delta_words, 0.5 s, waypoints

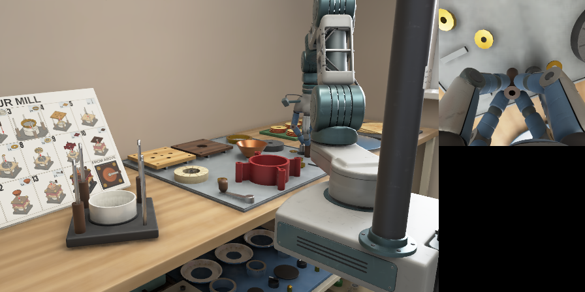R 305 327 1322, 0 100 0, 41 0 91, 16, tips 0 -17 157, 17 0 157, 0 18 158, -18 0 157. Base. Camera 397, 0 26 97, 100 0 0

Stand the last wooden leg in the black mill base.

R up 26 close 15t500507497i493500496m500489495r510500495 B500500500
